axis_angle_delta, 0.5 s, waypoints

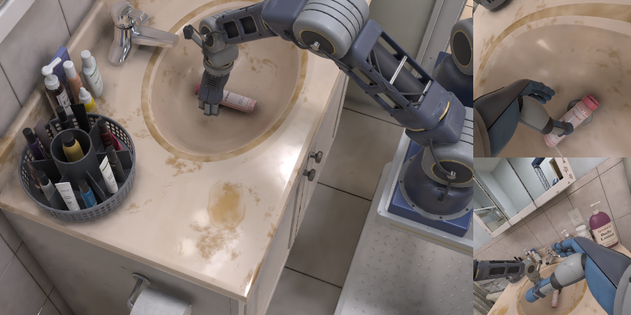R 527 -209 1129, 21 97 -15, 98 -21 -1, 81, tips 13 -10 103, 18 89 104, 3 90 105, -11 90 102. L 734 70 798, 6 -44 -89, 0 -90 45, 60, tips 13 -3 105, 18 -76 105, 3 -76 105, -10 -77 102. Camera 331 892 2070, 20 -46 -86, -93 -38 -1

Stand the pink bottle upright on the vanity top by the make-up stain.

right position: 0.0 0.0 0.0; rotation: -0.17 -0.98 0.08 0.1
left position: -0.1 -1.0 -2.0; gripper: 5.2; thumb: 0.0 -0.4 0.0; index: 0.0 0.5 0.0; middle: 0.0 0.5 0.0; ring: 0.0 0.5 0.0
